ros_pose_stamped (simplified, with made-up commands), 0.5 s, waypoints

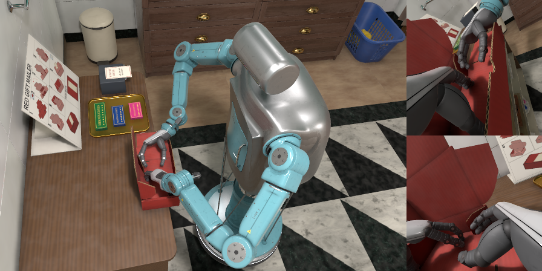R 448 -30 40, 12 92 -37, 99 -15 -7, 49, tips 15 14 124, 21 79 125, 4 78 125. L 436 70 14, 2 -2 -100, -56 83 -3, 96, tips 13 14 122, 22 -106 124, 4 -110 124. Base. Camera 534 763 1234, -20 -59 -78, -97 22 8
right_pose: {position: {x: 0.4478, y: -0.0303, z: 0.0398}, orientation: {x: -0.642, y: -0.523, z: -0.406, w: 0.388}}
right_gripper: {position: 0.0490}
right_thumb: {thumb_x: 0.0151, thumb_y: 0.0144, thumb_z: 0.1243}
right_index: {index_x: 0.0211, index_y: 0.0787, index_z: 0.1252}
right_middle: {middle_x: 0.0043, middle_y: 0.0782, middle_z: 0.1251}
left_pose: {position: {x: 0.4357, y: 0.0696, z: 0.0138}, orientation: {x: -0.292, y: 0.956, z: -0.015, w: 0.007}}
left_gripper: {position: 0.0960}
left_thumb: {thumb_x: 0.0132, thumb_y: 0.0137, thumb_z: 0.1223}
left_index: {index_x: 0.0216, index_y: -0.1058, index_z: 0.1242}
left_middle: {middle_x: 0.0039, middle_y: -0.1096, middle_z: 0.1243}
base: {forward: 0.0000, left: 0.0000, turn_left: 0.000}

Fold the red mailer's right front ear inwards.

right_pose: {position: {x: 0.4365, y: -0.0967, z: 0.0397}, orientation: {x: -0.550, y: -0.610, z: -0.348, w: 0.453}}
right_gripper: {position: 0.0501}
right_thumb: {thumb_x: 0.0148, thumb_y: 0.0147, thumb_z: 0.1243}
right_index: {index_x: 0.0213, index_y: 0.0789, index_z: 0.1252}
right_middle: {middle_x: 0.0041, middle_y: 0.0789, middle_z: 0.1251}
left_pose: {position: {x: 0.4333, y: 0.0707, z: 0.0040}, orientation: {x: -0.292, y: 0.957, z: -0.006, w: 0.000}}
left_gripper: {position: 0.0912}
left_thumb: {thumb_x: 0.0165, thumb_y: 0.0074, thumb_z: 0.1245}
left_index: {index_x: 0.0215, index_y: -0.1059, index_z: 0.1244}
left_middle: {middle_x: 0.0050, middle_y: -0.1036, middle_z: 0.1264}
base: {forward: 0.0000, left: -0.0001, turn_left: 0.000}
